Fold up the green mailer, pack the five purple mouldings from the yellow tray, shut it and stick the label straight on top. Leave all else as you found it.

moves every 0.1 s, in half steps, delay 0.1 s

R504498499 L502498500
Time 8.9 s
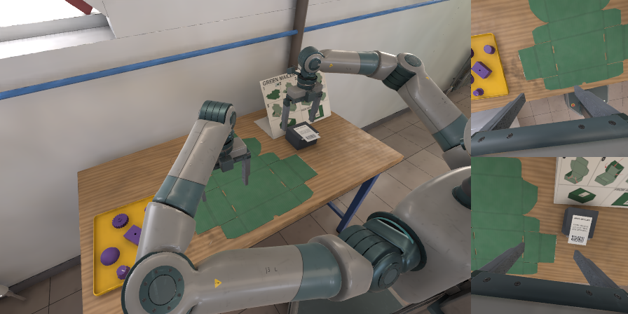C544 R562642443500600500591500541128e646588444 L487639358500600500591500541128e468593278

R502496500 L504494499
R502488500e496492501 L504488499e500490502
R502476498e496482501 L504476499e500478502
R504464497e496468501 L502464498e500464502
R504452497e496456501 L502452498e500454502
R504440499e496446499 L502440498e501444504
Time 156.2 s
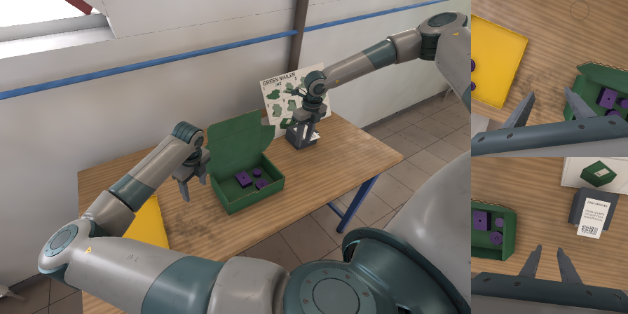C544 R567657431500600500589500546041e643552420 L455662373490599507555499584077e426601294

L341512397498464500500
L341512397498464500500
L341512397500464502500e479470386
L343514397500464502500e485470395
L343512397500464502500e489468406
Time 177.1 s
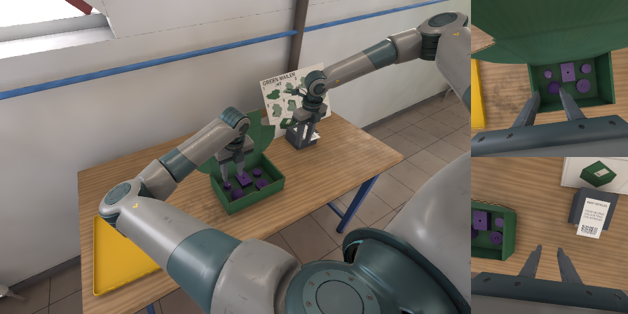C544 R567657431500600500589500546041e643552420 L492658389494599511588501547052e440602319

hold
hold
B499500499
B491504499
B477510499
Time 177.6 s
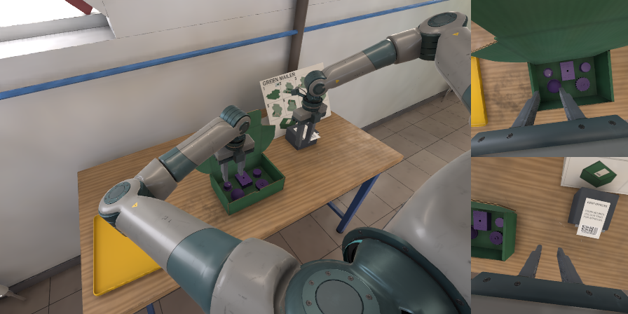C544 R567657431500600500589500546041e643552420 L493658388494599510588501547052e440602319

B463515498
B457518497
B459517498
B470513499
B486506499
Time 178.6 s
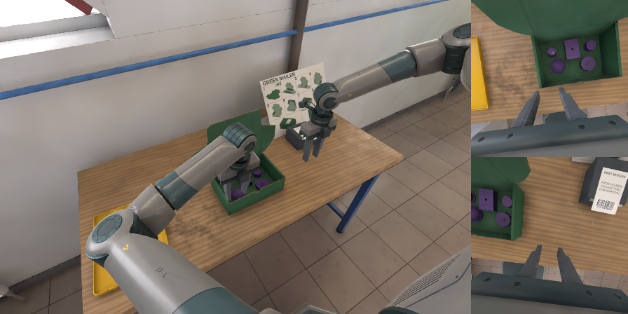C544 R570658410501600499589500545041e646553398 L495659368494599509589501546052e442602299

hold
hold
hold
hold
hold
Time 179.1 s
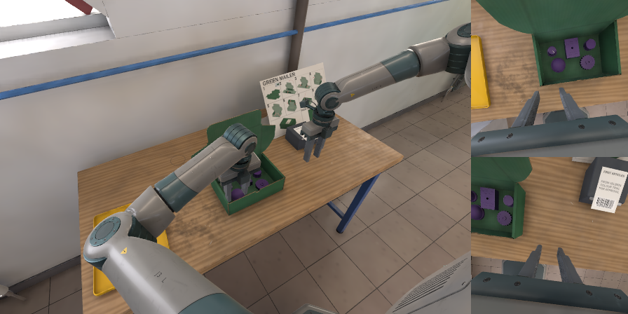C544 R570657409500600500589500545041e646552397 L495658367494599510589501546052e442602298

hold
hold
hold
R487484517496528501500 L468484514504528497489
R472470536492556501500 L438470528509556496500
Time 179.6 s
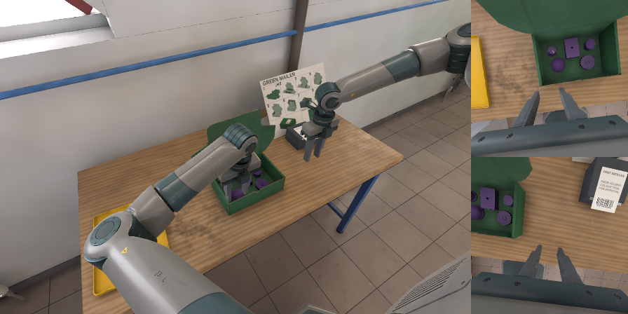C544 R570657409500600500589500545041e646552397 L496658367494599510589501546052e442602298

R459456552491580504500 L410456539513578495500
R454452557488588502500e460492503 L402454540515588493500
R454450559489590504500e458492504 L400452543515590493500
R454448561489590504500e456488502 L400450543515592493500
R454450561489592504500 L402450542515592495500
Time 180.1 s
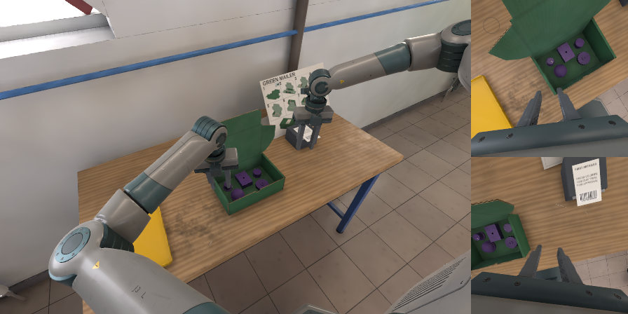C544 R563650418498600494600502500041e641551398 L481651373504598517600496501041e434596289

R453450564489592504500 L402448542515592495500
R453450564489592504500 L400450541517592495500
R452450562489590504500 L402450540517592495500
R452452562491590504500 L404452540517592495500
R448460558491586504500 L414458542515588495500
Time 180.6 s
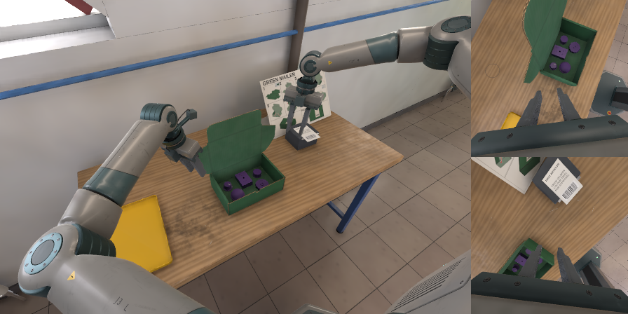C544 R554641431490599489581502441041e633549398 L461642382521596519581494442041e431589286

R430486550492570501500 L450486560512570498500
R416514540494548501500 L489512575510548498500
R429526523 L512524565
R457518512 L514518540502512502500
R484506503502504502500e471510499
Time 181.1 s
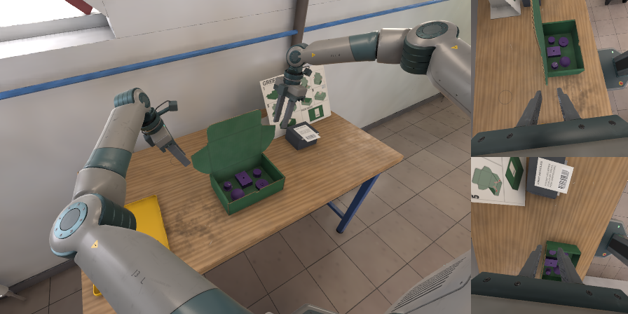C544 R540639440485598489548498412041e619553398 L451639394532594515548497412041e438586299

Re487502498
hold
hold
hold
hold
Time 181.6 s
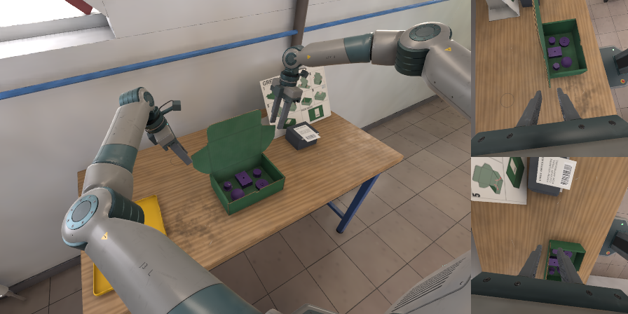C544 R538639441484598490546499411041e617553398 L452640396531594514546498411041e440586301

hold
hold
R501496496
hold
R500498498
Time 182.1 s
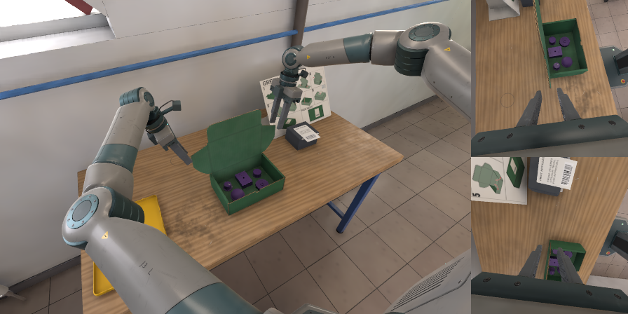C544 R538640441484598490546499411041e617553398 L452640396531594514546498411041e440586301

hold
hold
hold
R499522496500500500490 L511520502500498500490
R497546494 L520542507e514518512
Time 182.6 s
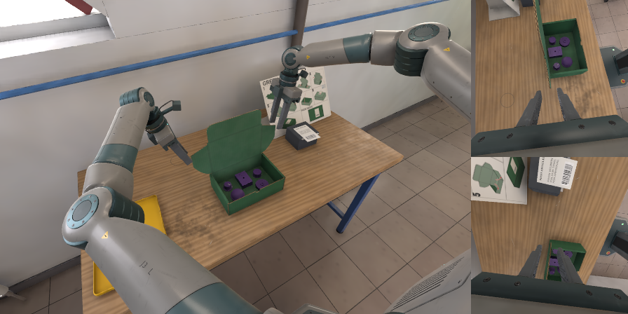C544 R538640441484598490546499411040e616553398 L452640396531594514546498411039e440586301

R495566493498498500500 L526562509
R493570493 L526566509
R495552493 L519550505
L513526502
R499508496
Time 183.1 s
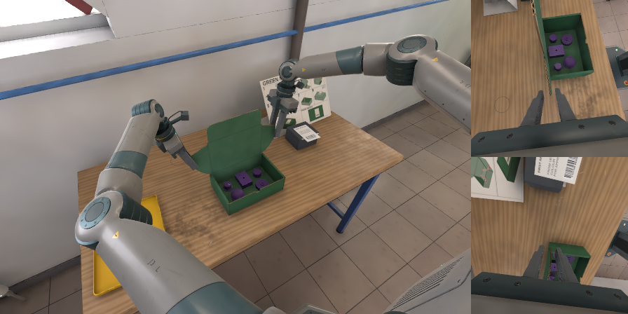C544 R536651440484598489547498412031e614560398 L456651398531594514547498412031e442591303

R501500496502500500470 L504500497502500500470
hold
L502498498
hold
hold
L502498498500500500500
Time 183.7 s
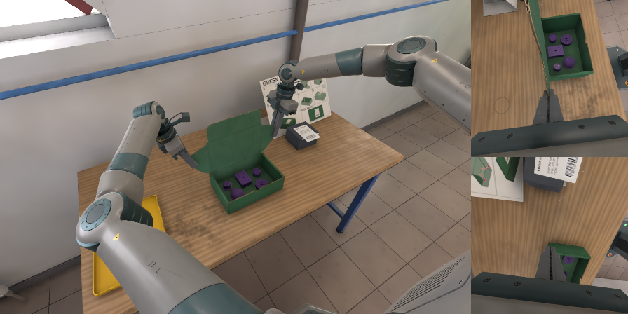C544 R536652440484598489547498412003e614560398 L456652398531594515547498412002e442592302

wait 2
R507500484502524502500 L510500486502476502500
R513500469504550501500 L518500474505452503500
R514502457507570503500 L528502464507432503500
R513502449507578505500e547458500 L536502461507424503500
R509504448505578505500e538470499 L538504463506420501500
R503504449503580506500e530482498 L543504468508420501500
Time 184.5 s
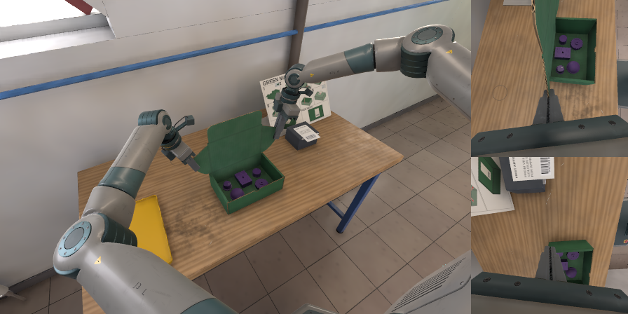C544 R538652435480598498518502402003e621553398 L459652394523594526570502429002e435595291

R499504449503580506500e520496500 L546504473508420499500
R493504450503580508500e506494499 L549506477508422499500
R491506451504576509500e502506502 L549506481510424498500
R487508454506574511500e492508501 L550508483514426497500
R483510454506572513500e484506501 L548510487516428499500
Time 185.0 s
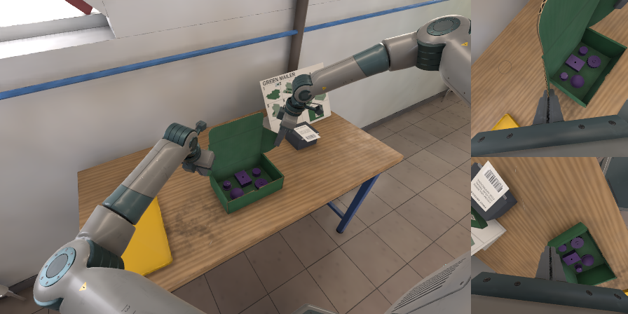C544 R538653425479597513465505407003e627549398 L467653389505592539597505476002e432600283

R482510457507572515500e471502499 L549512491518430499500
R478510459507572517500e461506499 L548512495518430497500
R475510462508570519500e453510498 L547512500520430496500
R471510467506570519500e451516499 L545512504519430494500
R474512468508566521500 L543512504521434494500
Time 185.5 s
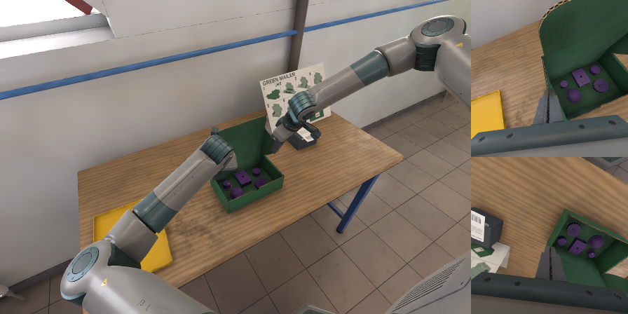C544 R534655418479593530424504435003e622550398 L476655387484586547597504525002e437608287

R485520472517548523500 L535520500529452501500
R495528474529528523500 L525528491536472510500
R506534479537512524500 L517534485542490517500e512560463
R509538480541502523500 L512538479543498523500e505560450
R513540483544492520500 L506540479542508527500e499554441
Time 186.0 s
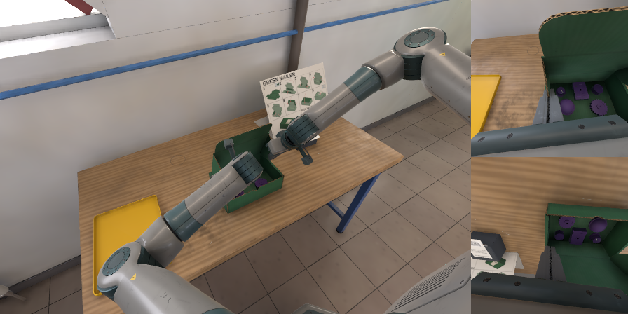C544 R531659413477584548408497460003e617557398 L482659387467575557584497553002e444619289

R514538489545486514500 L500538480538514532500e497548438
R513528492534486508500e504572501 L499528484527514526500
L500516490
hold
hold
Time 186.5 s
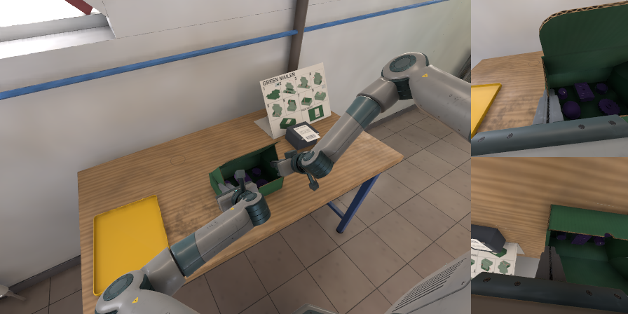C544 R533666411465566567411499454003e617572399 L482666384460554575588499547002e444627279

hold
hold
L502500498500502500512
hold
L500496498
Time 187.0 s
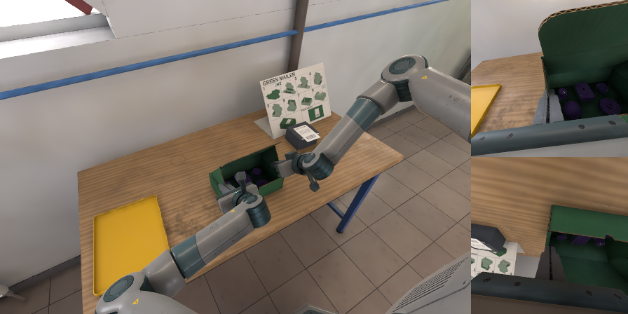C544 R534666411465566567411500454003e617572399 L482666384461553575588500547014e444627278

hold
L503492493
L514472467
L525444436498502502500
L516414422489518508500e456452480
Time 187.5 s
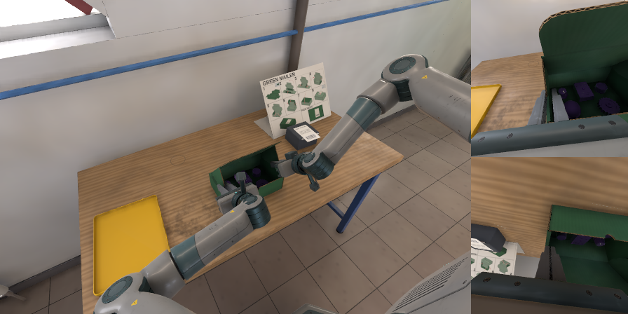C544 R534666411465566567411500454002e618572399 L482665383461553575589500546014e444627278

L498396425477536517500e426404471
L474384438467550522500e405360459
L461380444464558523500e404336442
L455378445462560523500
L458378449460562524540
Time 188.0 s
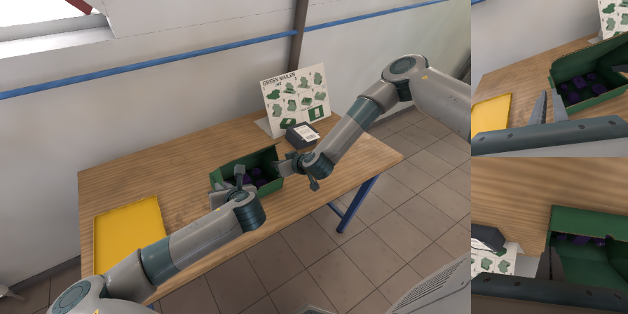C544 R534666411465566567411500454003e618572399 L481646370472560575596514525014e431610271

L474384468458566524540
L495394497456568526540
L528418540458568524528
L557440575460566524500
L575458598460564524500
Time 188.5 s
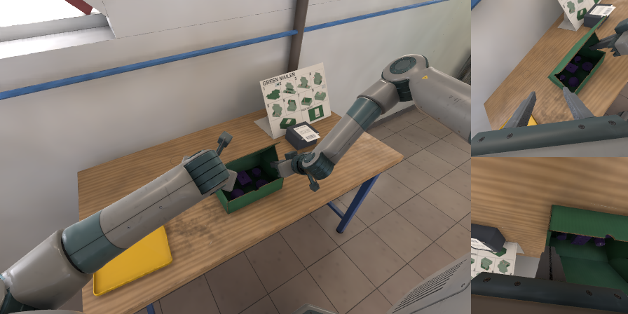C544 R533666410465566567411500454003e618572399 L477626365491577563592531476081e421581265

Re500504500 L583466607462562523500e570428662
L583470609462562525500
L581474607464560525500
L573492596467554522500
L562510582473546517500
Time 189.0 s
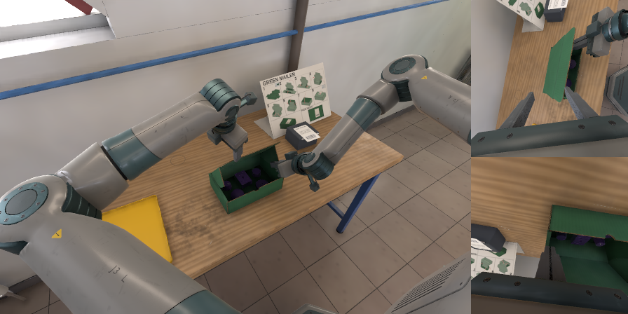C544 R534666410465566567411500454003e618572399 L491619386500591541567531432080e434567295

L540518554482530511500
L521512527
hold
hold
hold
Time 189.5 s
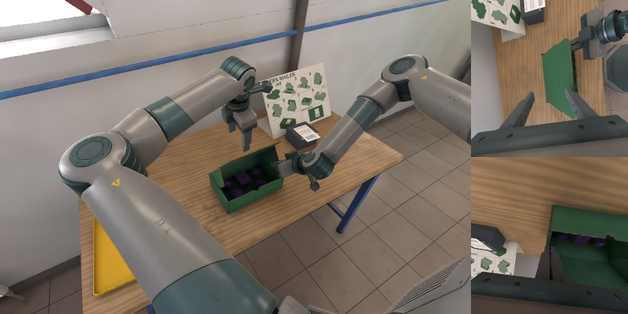C544 R534666411465566567412500453003e618572399 L499621397500596529549525416080e446564311

hold
L501520496500502502500
L502542491
L509554480
L513554471
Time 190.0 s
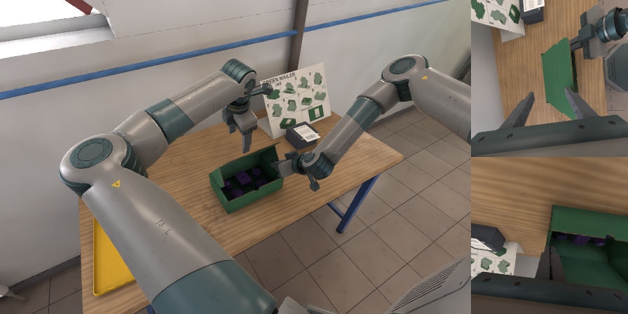C544 R534666411465566567411500453003e618572399 L499623397500596529548526416080e446565311

L516560467498500498500
L515570469e495534495
L509578480493502495500e502542502
L503578493489502494500
L498572502484502493500
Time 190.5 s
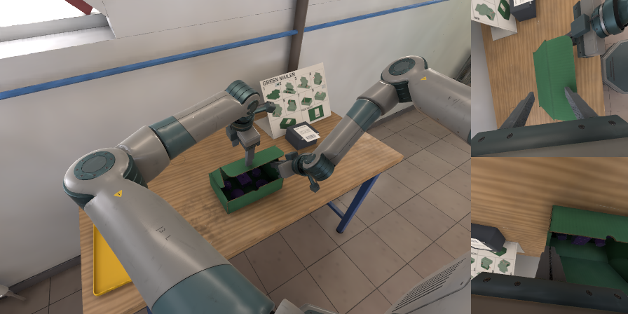C544 R534666411465565567412500453003e618573399 L502635392501596528548524416079e445571309

L497566507484502493495
L496556511489502494500
L494546511495502497485
L492544514504500501500
L491540516512498508488
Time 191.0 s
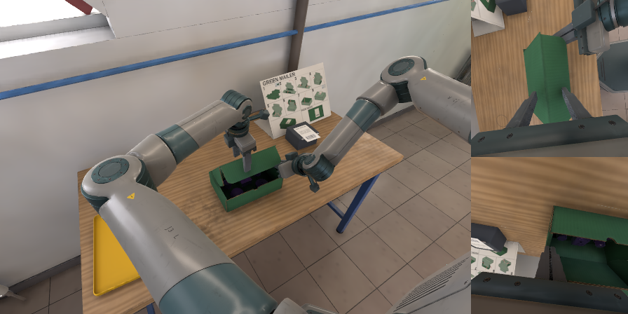C544 R534667411466564568411501454003e617573399 L501645393506598518547513413065e448577312

L490536514518498521500
L490530514520500531485
L492528512517500527500
R497492492494496503511
L495522505506500509500
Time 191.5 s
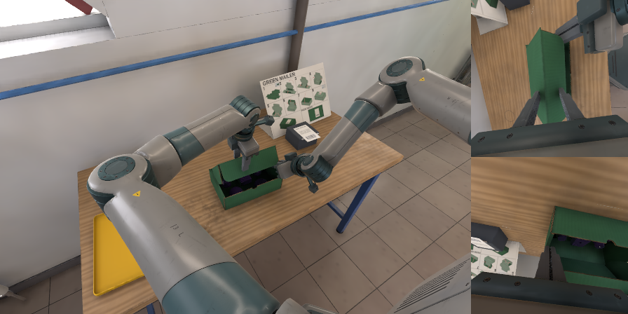C544 R534667412467564569411503455003e616574399 L500647395495597526545525414048e449577313

L496522503
hold
R502490489 L502506498
R513470471
R527448450e516470501 Le502508502
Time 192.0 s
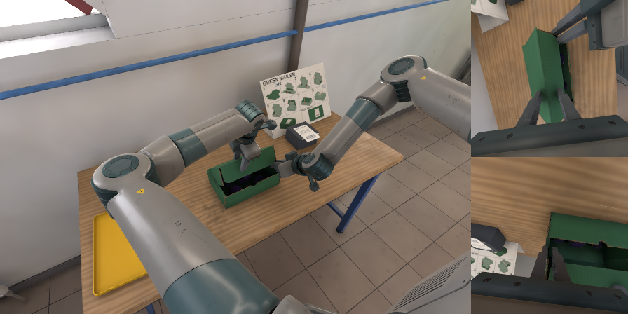C544 R534666411465565567411501454013e617573399 L500649396491596528544529415042e450578314

R550436442e533462504
R571436446
R592450467e601492506
R607468486e633520502
R608480502e649534493 Le503500504
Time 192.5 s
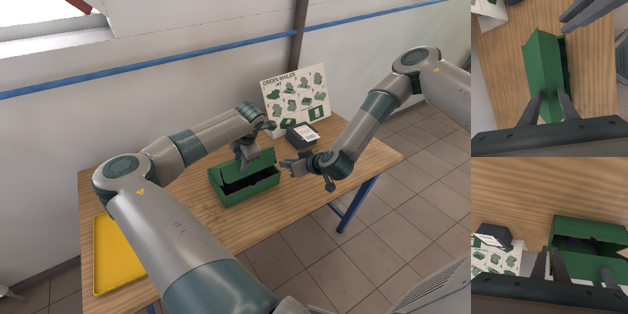C544 R543656402465565567412500453014e625567400 L500650396491596528544529415041e450578314

R603484507e646538485
R583486507500500500500e634546479
R554492504e592542481
hold
hold
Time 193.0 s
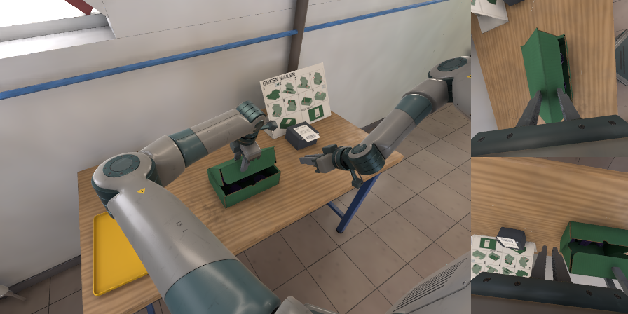C544 R562653403465566567412500453014e652575398 L500650396491596528544529415041e450578314

hold
R500498498
hold
L498502500504500501497
L496502501513500506500
L496504503525500512493
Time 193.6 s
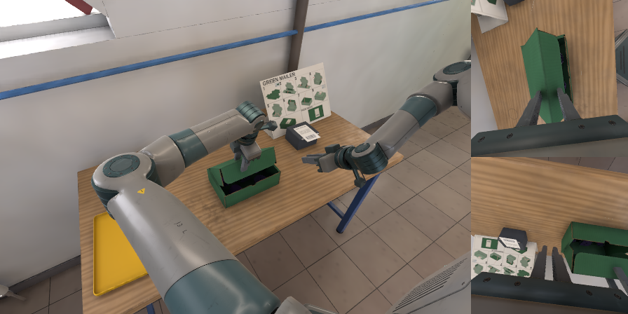C544 R563653403465566567412500453014e655576397 L500650396491596528544529415041e450578314

L496508501533500516500
L499514496538502519500
L502522491540502521500
L508530486540500521500
L509536482540500519497
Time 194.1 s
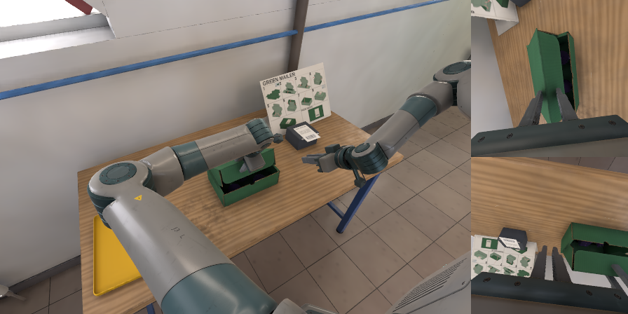C544 R563653403465566567412500453014e655576397 L500652396481586547539550423035e447581311

L509538482538500517500
L509536482533500514500
L507534484529500513500e509550494
L506528487525500512500e509544496
L506524489511498506500
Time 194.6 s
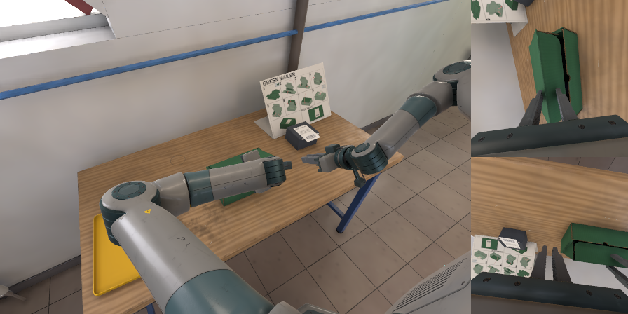C544 R563653404465566567412500453014e655576397 L501659394472570566532571438034e448592309

L506520487488496492500
L509514484468494480508
L511512480452496472500
L513512473444500470513
L516516467437502467500
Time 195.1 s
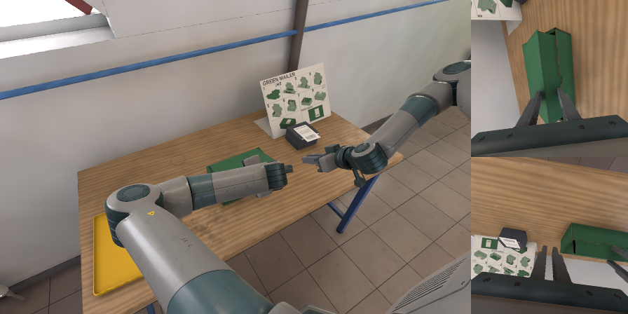C544 R563653404465566567412500453014e655576397 L502663391474576559537565433043e449593310

L518514466439502467516
L518518466441502468500
L515516473448502473507
L511520480457504475500e517498517
L508520486468502481500
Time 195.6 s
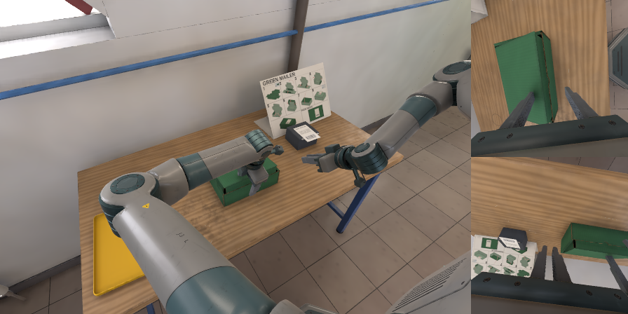C544 R563653404465566567412500453014e655576397 L505667385492597524545525415080e449588312

L504522491479502488500
L501522494489500494500
L501520496
L499516496
hold
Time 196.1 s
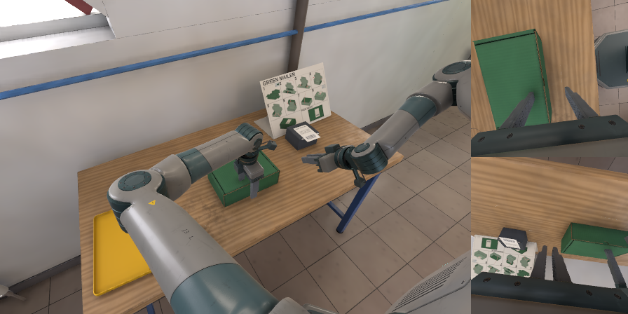C544 R563653404465566567412500453014e655576397 L506671384501600509546508412080e451589314

hold
hold
R519482525512484479526 L498466500
R538468552523466461500e555456488 L493432505500500500460
R557452577533452445500e583450475 L479404516500500500460
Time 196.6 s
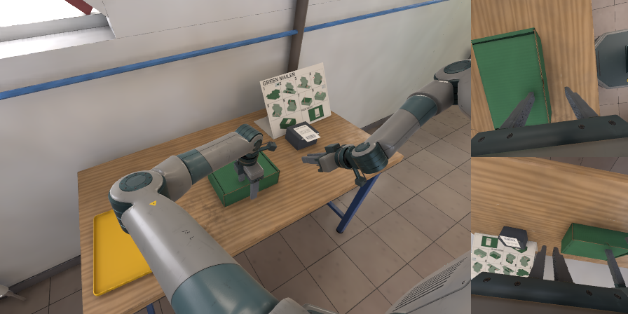C544 R564652405465565567413505450034e655576397 L506670384501600509546508412080e452589314

R564448584535446439500e601470465 L464398525498500500460
R567444585537444436500e603474461 L450402536494500501487e498460502
R565444588539444434500e598480460 L441410541492500501500e509446515
R563444590539444434500e588472459 L435414545492500501500e514448520
R561444588539444434500e583480456 L433414545494500501500e518442521
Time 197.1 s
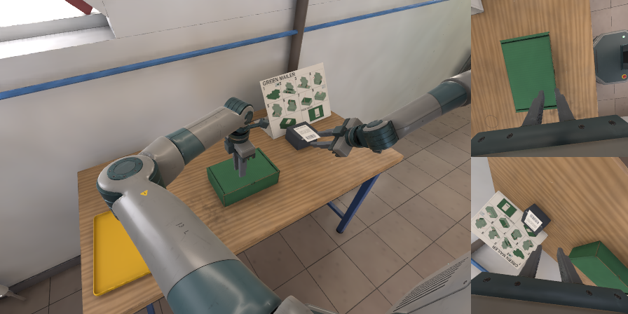C544 R576642422467563571448550431040e673568391 L498652390501600507546506411027e451580314

R563444588539444434500e579484455 L433414545494500501500e522448520
R563444586539444434500e571486456 L433414543494500501500
R563442586539444434500e569492455 L433414545494500501500
R558446583537446438500e559494459 L437418542494500501500
R543460559526460455500 L454440529
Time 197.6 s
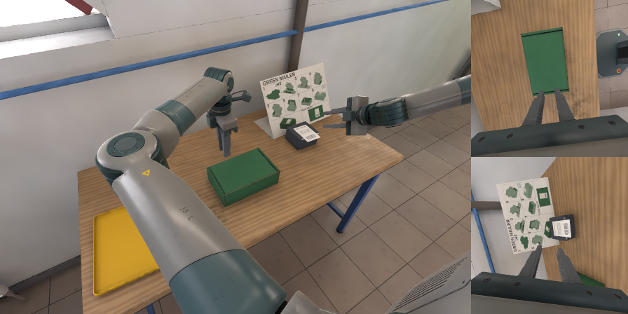C544 R589632440467559574504579439040e690564382 L485635400500600502546501411027e454569318

R525474534
L490486502
hold
R497496496502500500500
hold
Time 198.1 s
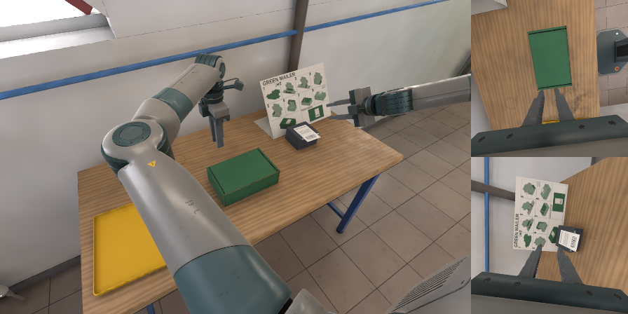C544 R593628446465558574524582448040e695563378 L480629403500600500546500411027e457565320

R499498496
hold
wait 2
L497498496
R497496496 L495498495
hold
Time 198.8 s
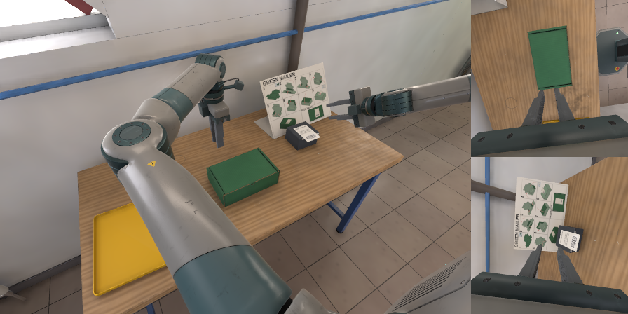C544 R593628446465557574524582448040e695564378 L480629403500600500546500411027e457565320

hold
R497498496
hold
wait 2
R499500496 L499502496
R499510496e495512505 L499512496e507516505
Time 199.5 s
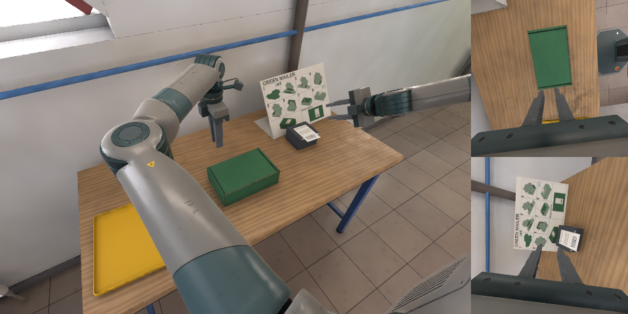C544 R592628446465557574524582448040e695564378 L480629403500600500546500411027e456565320

R499526496e495528505 L499528496e507532505
R500546498e495546505 L500546498e507550505
R500558498e493556505 L500560498e507558505
R500562498e493560505 L500564498e507562505
R499562496e495562505 L499564496e507564503
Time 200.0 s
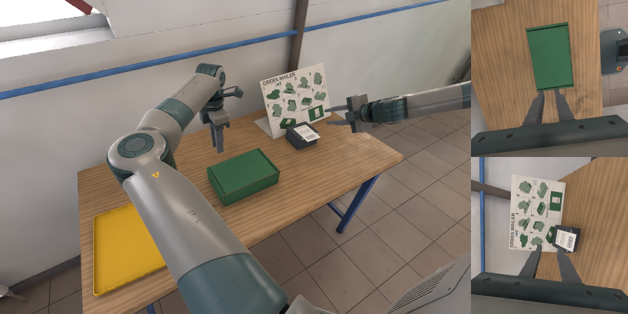C544 R592636446466557574524582448040e695569378 L480637403500600500546500411027e457571320

R499560496e495562505 L499560496e507566503
R497558496e495562505 L499560496e507566505
R499558496e494562503 L499558496e507564505
R500558498e494562503 L499560496e507564505
R500560498e494564503 L499560496e505566505
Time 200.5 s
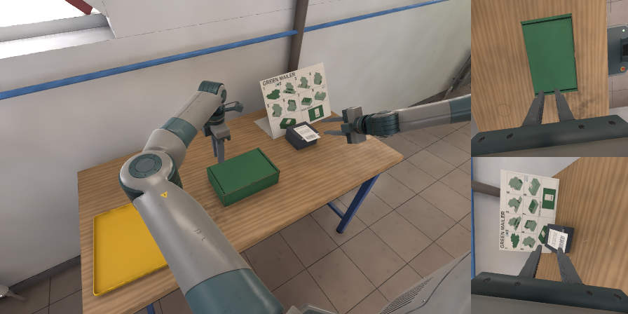C544 R592648446465557574524582448040e695581378 L480650403500600500546500411027e457583320

R500554498e496562503 L499556496e505564505
R499544496e496554503 L499546496e507554505
R499526496e496538503 L499528496e507538505
R499512496
hold
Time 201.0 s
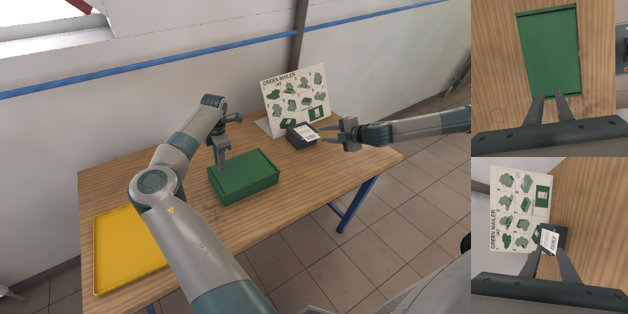C544 R592658446465557574524582448040e695592378 L480659403500600500546500411027e456594320

hold
L500500498
hold
hold
R492532514500500498500
R485560529
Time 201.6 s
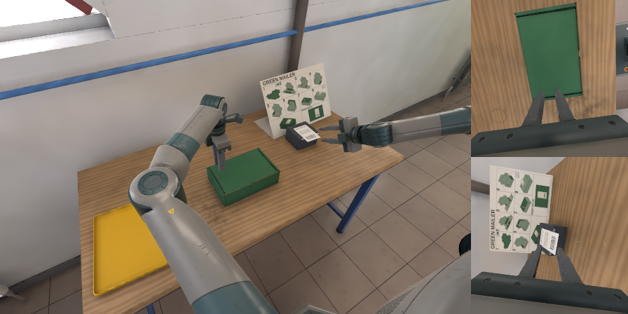C544 R592658446465557574524582448040e695593378 L480659403500600500546500411027e457595320

R479576542
R476568549
R475546551e453518531
R475524551e454506529
R481500538e467492520
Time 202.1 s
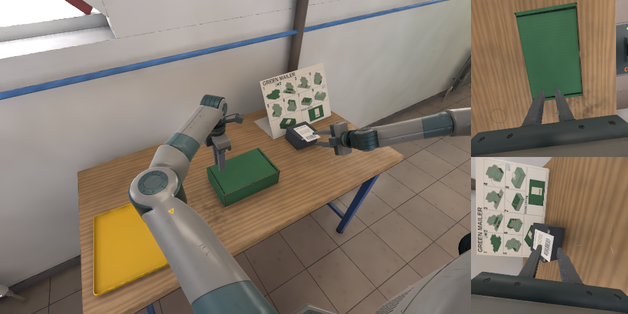C544 R589670454466558574524582448040e688598383 L480660403500600500546500411027e457595320

R488484521
R495482507
hold
hold
R500496498502500500460
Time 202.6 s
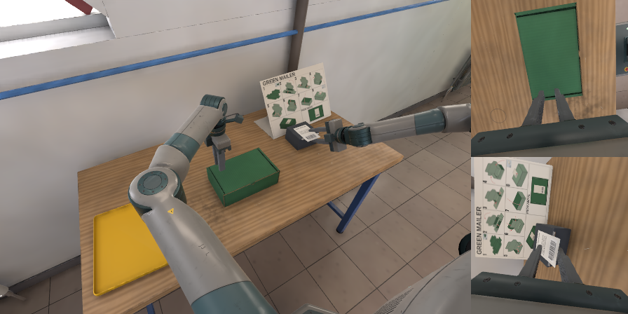C544 R586669459466558574524582448040e684596385 L480659403500600500546501411027e457595320

hold
R500494500
hold
hold
hold
